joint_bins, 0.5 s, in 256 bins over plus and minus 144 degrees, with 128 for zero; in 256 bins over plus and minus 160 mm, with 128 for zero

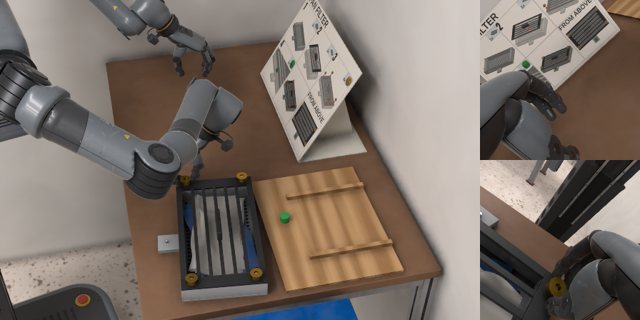R joints 45 52 -60 102 100 -94 -108, 422 -166 63, 0 -1 -100, -95 31 0, 18, tips 15 28 124, 25 65 125, 6 60 124, -13 40 66. L joints 66 69 -87 118 40 -48 67, 573 131 155, -1 2 -100, -95 33 2, 46, tips 17 -16 124, 26 -78 125, 6 -78 125, -15 -78 121. Torso joints 757. Base. Camera -23 -1447 1307, 32 68 -66, 90 -43 -1

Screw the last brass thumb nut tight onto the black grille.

115 141 136 141 125 158 166 0 130 141 121 128 120 125 128 122 125 128 128 126 128 128 128 128 128 128 128 122 128 128 128 128 128 128 128 128 128 128 128 128 129 128 128 128
